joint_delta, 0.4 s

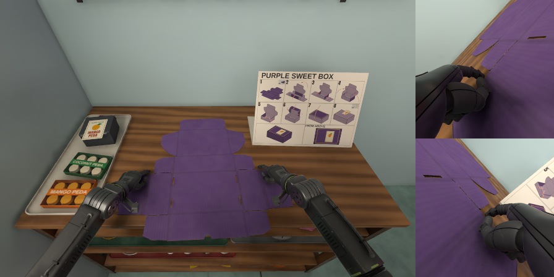R joints 4 31 -18 97 27 -38 5, 530 -231 829, 25 7 -96, 93 27 26, 0, tips 28 66 80, 24 97 100, 4 33 54, -8 31 50, -18 32 46. L joints -1 32 -16 101 20 -39 12, 511 241 829, 26 -5 -96, -94 19 -27, 0, tips 27 -66 79, 25 -97 100, 5 -34 54, -8 -31 50, -18 -31 46. Torso joints 800. Base. Camera 133 -1 1472, 69 -1 -72, -1 -100 0

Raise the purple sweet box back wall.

R394511543600453491540500t501500499i500491504m500499501r500499500l500500500 L424523522572492498514500t500500501i499510504m500501501r500500500l501500500 B500500500
